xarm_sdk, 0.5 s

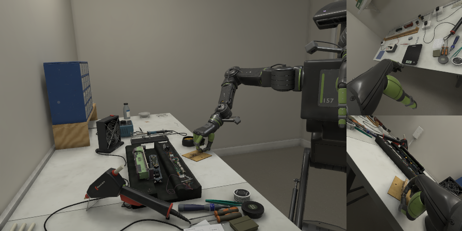R 284 -505 768, 29 -12 -95, 89 -32 31, 3, tips 18 33 106, 19 58 108, 6 45 64, -10 42 58, -22 41 52. L 512 -12 1016, 0 0 -100, -100 0 0, 96, tips 15 12 123, 21 -106 124, 4 -106 125, -13 -107 122, -28 -104 102. Camera 1221 -47 1167, -82 -52 -22, -53 85 -5
right.set_servo_cartesian([283.6, -505.0, 767.6, 161.9, 0.6, 69.9])
right.set_gripper_position(28)
right.move_thumb(17.9, 33.3, 106.2)
right.move_index(18.6, 58.4, 107.8)
right.move_middle(6.5, 44.5, 64.4)
right.move_ring(-9.6, 42.0, 57.5)
right.move_little(-21.7, 41.1, 52.2)
left.set_servo_cartesian([512.1, -12.1, 1015.7, 179.9, 0.1, -89.9])
left.set_gripper_position(850)
left.move_thumb(15.0, 11.9, 123.1)
left.move_index(21.1, -105.6, 124.2)
left.move_middle(4.0, -106.2, 125.3)
left.move_ring(-12.6, -106.9, 121.5)
left.move_little(-28.2, -104.4, 102.2)

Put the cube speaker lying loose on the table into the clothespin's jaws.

right.set_servo_cartesian([285.0, -504.5, 763.6, 161.7, 0.6, 69.9])
right.set_gripper_position(8)
right.move_thumb(17.9, 34.4, 106.2)
right.move_index(18.6, 57.5, 107.8)
right.move_middle(6.5, 44.7, 65.1)
right.move_ring(-9.7, 42.2, 57.5)
right.move_little(-21.5, 41.1, 52.1)
left.set_servo_cartesian([512.3, -11.9, 1015.1, 179.8, 0.1, -89.9])
